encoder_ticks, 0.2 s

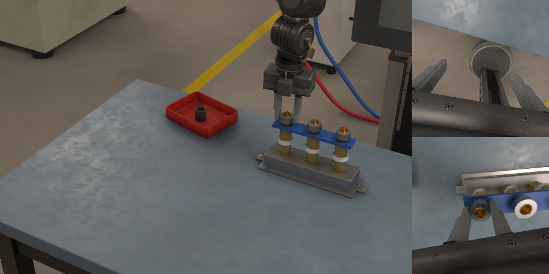R joints 115 23 -116 98 -72 20 157, 543 -199 999, 0 0 -100, -10 100 0, 33. L joints 136 36 -100 140 -72 37 -163, 346 215 1117, 0 0 -100, 0 -100 0, 110. Torso joints 714. Base. Camera 1846 272 1851, -74 -39 -55, -46 89 -1
3353,2315,734,3165,1231,2278,3836,33,3593,2460,912,3642,1232,2467,191,110,714,0,0,2048

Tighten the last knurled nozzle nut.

3352,2315,735,3164,1229,2277,3849,23,3592,2460,912,3642,1232,2467,191,110,714,0,0,2048
